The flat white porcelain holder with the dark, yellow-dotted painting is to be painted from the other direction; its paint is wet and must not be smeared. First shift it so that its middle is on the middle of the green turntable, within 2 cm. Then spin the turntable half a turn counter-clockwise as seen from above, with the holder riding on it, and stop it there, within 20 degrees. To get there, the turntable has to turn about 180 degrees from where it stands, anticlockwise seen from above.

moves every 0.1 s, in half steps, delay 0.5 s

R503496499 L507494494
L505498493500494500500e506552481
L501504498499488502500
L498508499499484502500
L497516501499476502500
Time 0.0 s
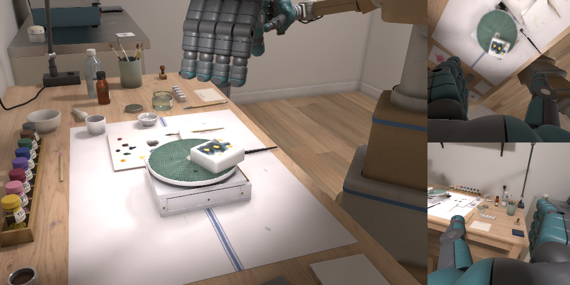C526 R535558620413508451450487586156t500404681i543593684m514593684r486593684l457593684e645529593 L509541413500600500546500589156t500597680i543407683m514407683r486407683l457407683e550440350

L493528506497468501500
L492538510497464503500
L492542510497462503500
L493542508497460503500
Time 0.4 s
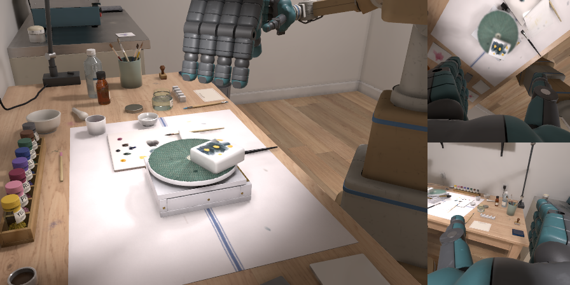C526 R535558620413508451450487586156t500404681i543593684m514593684r486593684l457593684e645529593 L508542414500600500541500591156t500597680i543407683m514407683r486407683l457407683e551451346

L494542508498460504500
L495542507498462506500
L496542505498462506500
L496544505498462504500
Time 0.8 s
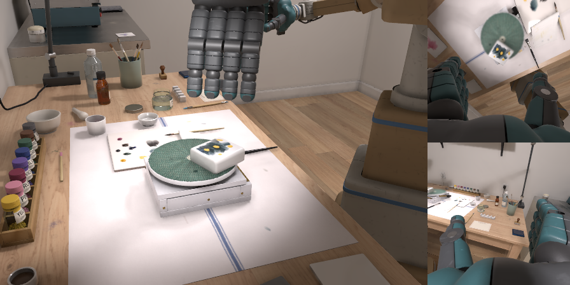C526 R535558620413508451450487586156t500404681i543593684m514593684r486593684l457593684e645529593 L506549415499600498518502598156t500597680i543407683m514407683r486407683l457407683e552482346

L497544503498462504500
L497544503498462506500
L499542502498462506500
L501540503498462506500
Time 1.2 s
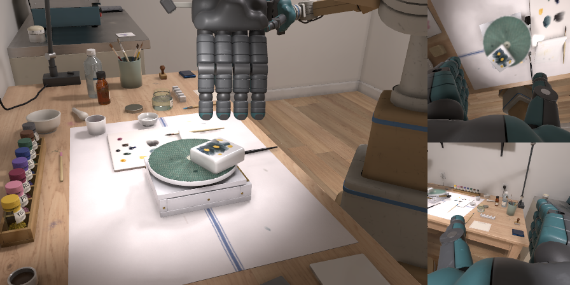C526 R535558620413508451451487586156t500404681i543593684m514593684r486593684l457593684e645529593 L504559417497600496488504599156t500597680i543407683m514407683r486407683l457407683e555504354

L502536501498462506500
L500530500500466506500
L501522498500472504500
L503512499498482504500
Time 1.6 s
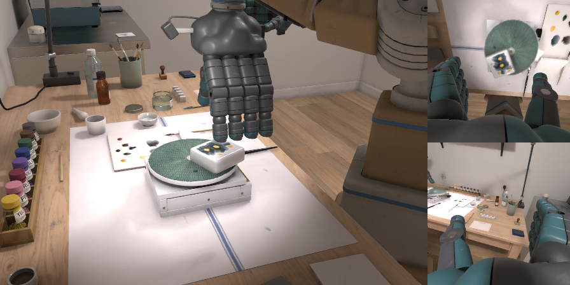C526 R535558620413508451451487586156t500404681i543593684m514593684r486593684l457593684e645529593 L503569418496600494460504591156t500597680i543407683m514407683r486407683l457407683e560519361

L501502498499492502500
hold
hold
hold
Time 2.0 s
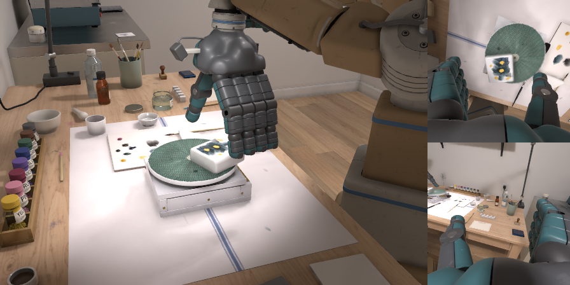C526 R535558620413508451450487586156t500404681i543593684m514593684r486593684l457593684e645529593 L502577418494600492437502577156t500597680i543407683m514407683r486407683l457407683e565528368

hold
hold
L503496497
L503494497
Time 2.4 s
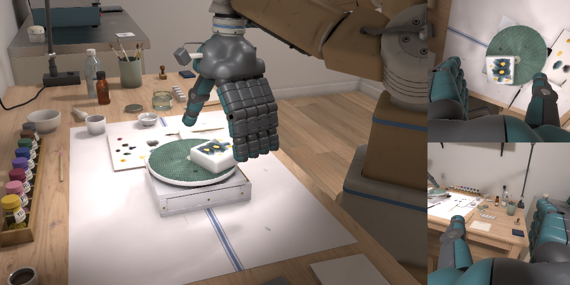C526 R535558620413508451450487586156t500404681i543593684m514593684r486593684l457593684e645529593 L502578418494599491432502573156t500597680i543407683m514407683r486407683l457407683e566530369

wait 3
L501504498497500503500t500494500i500506500m500506500r500506500l500506500
L500510496494500504500t500489500i500511500m500511500r500511500l500511500
L498516495494498504500t500488500i500512500m500512500r500512500l500512500
L495520496493498506500t500490500i500511500m500511500r500511500l500511500
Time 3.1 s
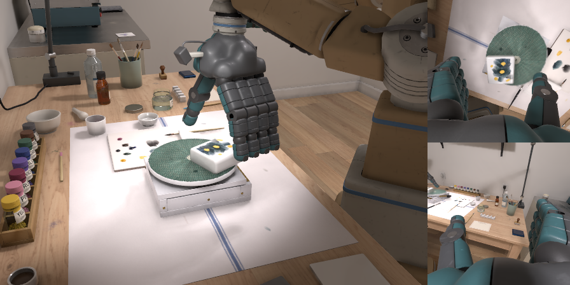C526 R535558620413508451450487586156t500404681i543593684m514593684r486593684l457593684e645529593 L502577418494599491432502573156t500597680i543407683m514407683r486407683l457407683e566530369

L497522497493500506500t500490499i500511500m500511500r500511500l500511500
L500522496493500506500t500490500i500511500m500511500r500511500l500511500
L500518496494500504500t500490500i500511500m500511500r500511500l500511500
L500514496t500490500i500511500m500511500r500511500l500511500
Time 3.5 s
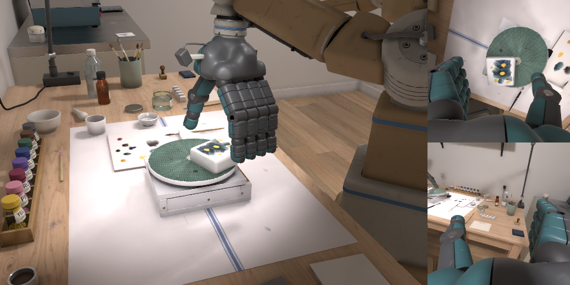C526 R535558620413508451450487586156t500404681i543593684m514593684r486593684l457593684e645529593 L502579417492599489432503573149t500590681i543414684m514414684r486414684l457414684e567532371

L499508497t500490500i500511500m500511500r500511500l500511500
L501506498499498502500t500490500i500511500m500511500r500511500l500511500
L503504499t500490500i500511500m500511500r500511500l500511500
Lt500490500i500511500m500511500r500511500l500511500
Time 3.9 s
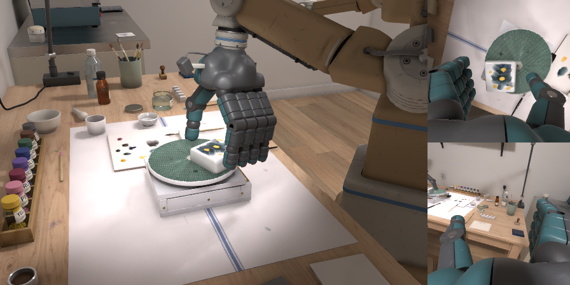C526 R535558620413508451451487586156t500404681i543593684m514593684r486593684l457593684e645529593 L501584417489598484431504573124t500578681i543428684m514428684r486428684l457428684e571537376

Lt500490500i500511500m500511500r500511500l500511500
Lt500490500i500512500m500512500r500512500l500512500
Lt500490500i500511500m500511500r500511500l500511500
Lt500490500i500505500m500505500r500505500l500505500
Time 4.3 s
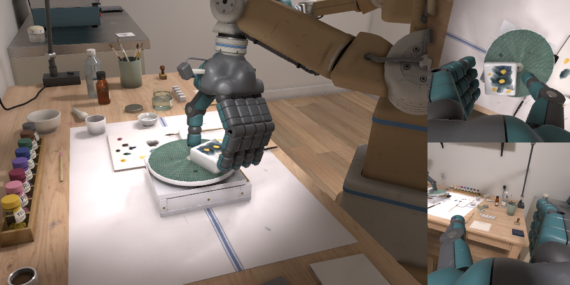C526 R535558620413508451451487586156t500404681i543593684m514593684r486593684l457593684e645529593 L501586417488598483431504572101t500568681i543441684m514441684r486441684l457441684e573539379

Lt500501499i500501499m500501499r500501499l500501499
Lt500498499i500501499m500501499r500501499l500501499
Lt500494499i500503499m500503499r500503499l500503499
L501496498t500491500i500504500m500504500r500504500l500504500
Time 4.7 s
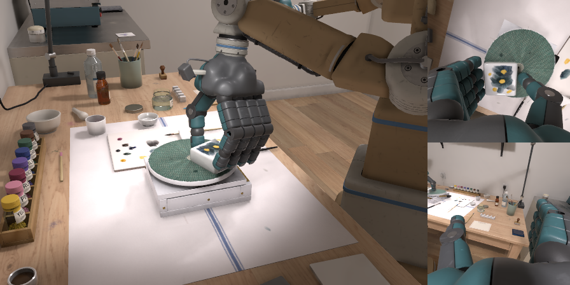C526 R535558620413508451450487586156t500404681i543593684m514593684r486593684l457593684e645529593 L501587417488598483431504572078t500558681i543454684m514454684r486454684l457454684e573539379

L501490498t500491500
L501482498t500491500i500505500m500505500r500505500l500505500
L501478498t500491499
L501478498
L503484499
hold
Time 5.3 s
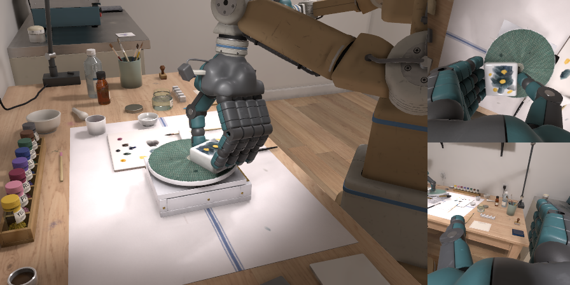C526 R535558620413508451450487586156t500404681i543593684m514593684r486593684l457593684e645529593 L501587417488598483431504572073t500556680i543457683m514457683r486457683l457457683e573539379

hold
hold
L491496501
L478494506
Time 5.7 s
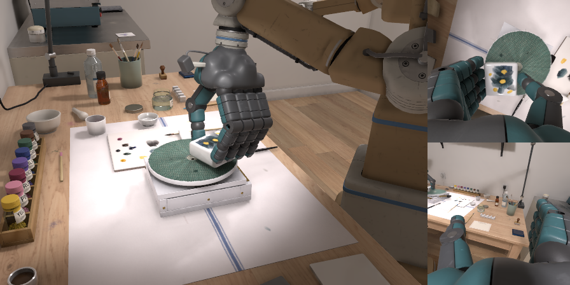C526 R535558620413508451450487586156t500404681i543593684m514593684r486593684l457593684e645529593 L501583417488598483431504572073t500556680i543457684m514457684r486457684l457457684e572538377

L465496512
L460498514
L462502515
L468508510
L481512505
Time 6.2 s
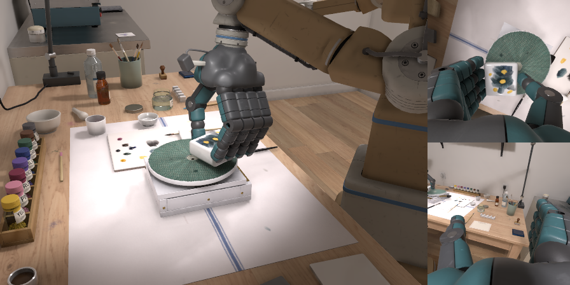C526 R535558620413508451450487586156t500404681i543593684m514593684r486593684l457593684e645529593 L500583417488598483431504572073t500556680i543457684m514457684r486457684l457457684e571538377

L490512503
L497510501
L500508500
hold
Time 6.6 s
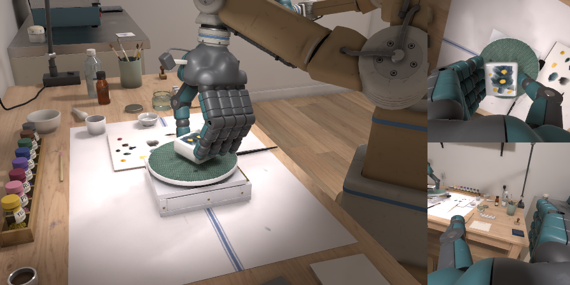C526 R535558620413508451451487586156t500404681i543593684m514593684r486593684l457593684e645529593 L492583420488598483431504572073t500556680i543457684m514457684r486457684l457457684e564538383

hold
hold
L501500498t500491500i500504499m500504499r500504499l500504499
Lt500503501i500492501m500492501r500492501l500492501
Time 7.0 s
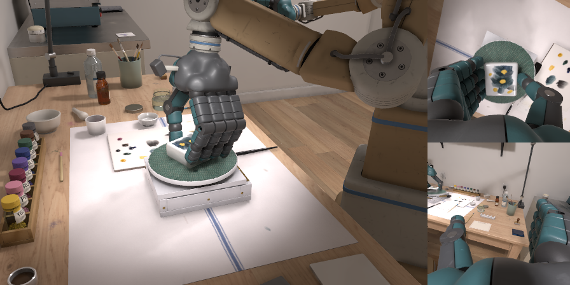C526 R535558620413508451451487586156t500404681i543593684m514593684r486593684l457593684e646529593 L489586421488598483431504572073t500556680i543457684m514457684r486457684l457457684e563540386

Lt500525500i500470501m500470502r500470502l500470502
Lt500550491i500437490m500437490r500437490l500437490
Lt500560482i500439487m500439487r500439487l500439487
Lt500545484i500458486m500458486r500458486l500459486
Lt500530484i500479489m500479489r500479489l500479489
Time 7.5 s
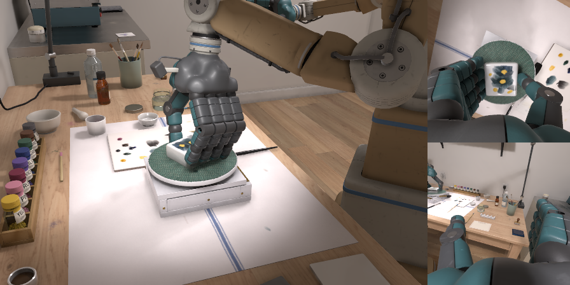C526 R535558620413508451450487586156t500404681i543593684m514593684r486593684l457593684e645529593 L489587421488598482431504572073t500556680i543457684m514457684r486457684l457457684e563540386

Lt500517489i500486491m500486491r500486491l500486491
hold
Li500494496m500494496r500494496l500494496
hold
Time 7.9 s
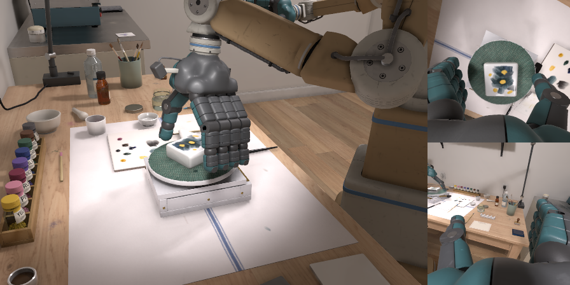C526 R535558620413508451450487586156t500404681i543593684m514593684r486593684l457593684e645529593 L489587421488598483431504572156t500600674i543397677m514397677r486397677l457397677e564540386

L498504499503502497500
L497512501509500493500
L496518500517500490500
L498522499521500487500
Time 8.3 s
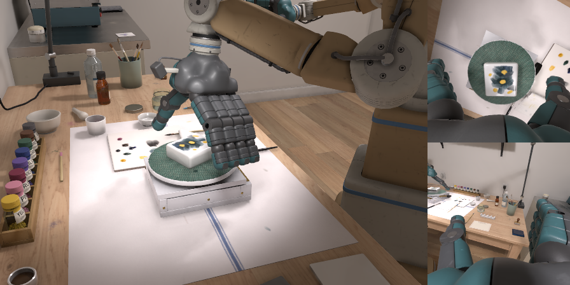C526 R535558620413508451450487586156t500404681i543593684m514593684r486593684l457593684e645529593 L489587421488598483431504572156t500621662i543380667m514380667r486380667l457380667e564540386

L499522497518500488500
L499516497515500491500
L501508498509500495500
L501500498505500498500
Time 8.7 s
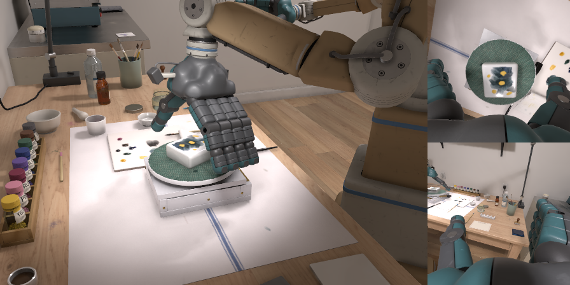C526 R535558620413508451450487586156t500404681i543593684m514593684r486593684l457593684e646529593 L488589421491599487431503572156t500622661i543380666m514380666r486380666l457380666e562539386

hold
L503498499500500500500
hold
Lt500498502i500501501m500501501r500501501l500501501
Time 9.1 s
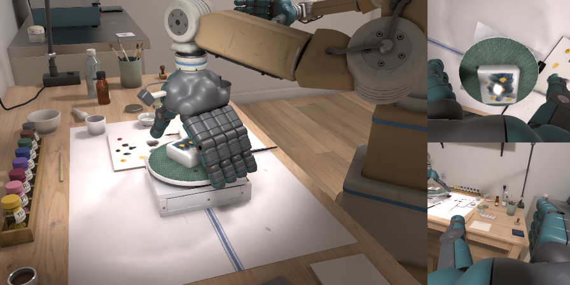C526 R535558620413508451450487586156t500404681i543593684m514593684r486593684l457593684e646529593 L488594421499600499431501573156t500622661i543380666m514380666r486380666l457380666e560535381

Lt500493506i500508504m500508504r500508504l500508504
Lt500488510i500513508m500513508r500513508l500513508
Lt500488510i500512508m500512508r500512508l500512508
Lt500488510i500511508m500511508r500511508l500511508
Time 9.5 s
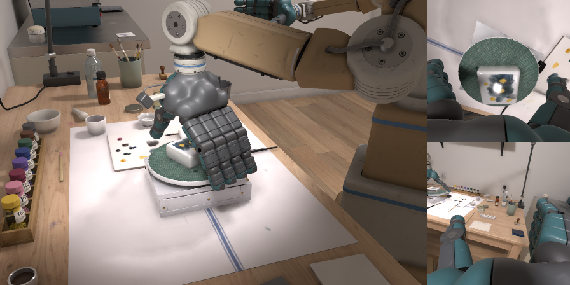C526 R535558620413508451450487586156t500404681i543593684m514593684r486593684l457593684e646529593 L488594421500600500431500573156t500622661i543380666m514380666r486380666l457380666e559535380

Lt500488509i500512508m500512508r500512508l500512508
Lt500486509i500512508m500512508r500512508l500512508
Lt500492504i500503502m500503502r500503502l500503502
Lt500492504i500502501m500502501r500502501l500502501
Lt500491504i500503500l500503500
